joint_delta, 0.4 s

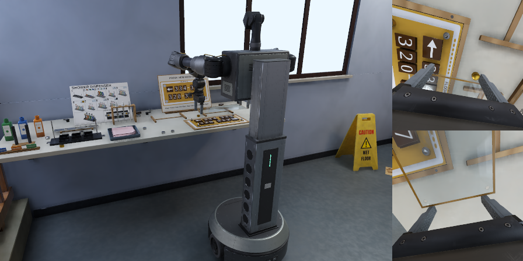R joints 95 30 -119 102 -64 -2 -108, 506 -242 70, 0 -2 -100, 100 -3 0, 105. L joints 94 18 -118 96 -64 0 -104, 517 158 71, 1 1 -100, 100 -3 1, 105. Torso joints 805. Base. Camera -1359 971 646, 87 -37 -34, -39 -92 -1

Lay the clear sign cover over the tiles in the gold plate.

R494456511603497454634499 L505586495637503447535501 B500500500
